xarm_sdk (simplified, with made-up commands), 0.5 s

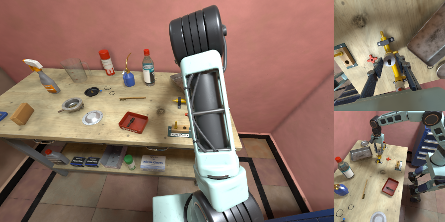R 593 -57 105, 0 0 -100, 97 -23 0, 44. Camera 0 128 589, 68 -6 -73, -9 -100 0
arm.set_servo_cartesian([592.7, -56.9, 104.9, -180.0, -0.2, 77.0])
arm.set_gripper_position(274)

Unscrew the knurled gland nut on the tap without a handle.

arm.set_servo_cartesian([593.1, -57.0, 104.5, -180.0, -0.3, 20.8])
arm.set_gripper_position(28)
